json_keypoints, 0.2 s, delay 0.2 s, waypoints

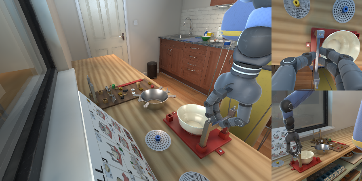R 621 125 130, -1 -8 -100, -11 -99 8, 2, tips 0 -11 176, 15 13 177, -15 13 177. Base. Camera 1030 261 455, -44 -75 -49, -84 54 -6
{"arm": {"points": [622.8, 134.9, 249.5, 622.6, 136.0, 129.0, 620.2, 114.5, 130.8], "thumb": [0.0, -11.4, 176.1], "index": [15.2, 12.8, 177.4], "middle": [-15.2, 12.7, 177.5]}, "base": [0.0, 0.0, 0.000]}

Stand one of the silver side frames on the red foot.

{"arm": {"points": [622.6, 135.4, 245.4, 622.5, 135.6, 125.0, 620.0, 115.8, 126.7], "thumb": [0.0, 13.7, 163.0], "index": [15.2, -7.3, 168.0], "middle": [-15.2, -7.4, 168.0]}, "base": [-0.6, -0.2, 0.000]}
